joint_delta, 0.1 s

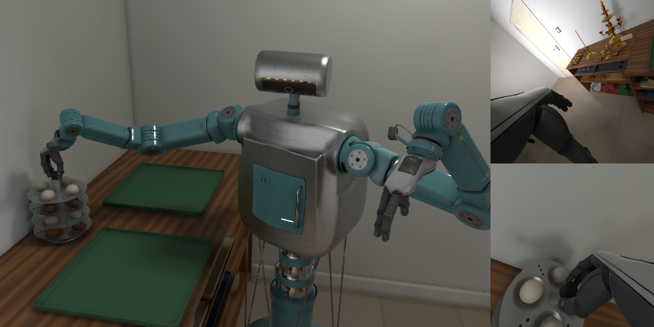R joints 63 55 -19 67 17 -101 61, 516 -647 226, -1 0 -100, 14 -99 0, 30, tips 14 22 124, 21 67 126, 4 69 126. L joints 24 82 38 119 91 -107 25, 358 440 402, 0 0 -100, -100 0 0, 96, tips 15 12 123, 21 -106 124, 4 -106 125. Torso joints 279. Base. Camera 1150 708 841, -71 -59 -38, -65 76 2

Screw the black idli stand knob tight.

R395576574572670627286503t500500500i500503500m500502500 B500500500
